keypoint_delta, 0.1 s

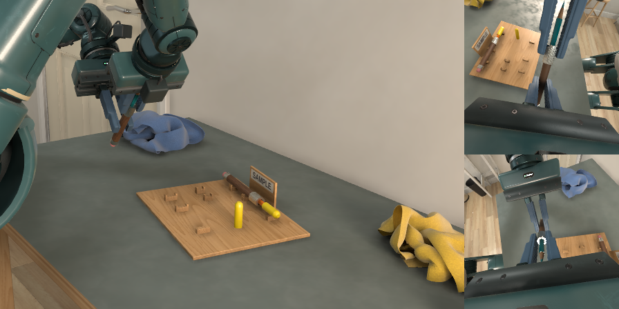R -154 266 997, -36 70 62, 86 -1 51, 17. L -178 312 1039, 35 71 -61, -87 0 -50, 13. Base. Camera 1226, 1 33 94, 100 -3 0

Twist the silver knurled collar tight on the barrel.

R500500500502493509495507490 L500500500512499507489499494 B500500500
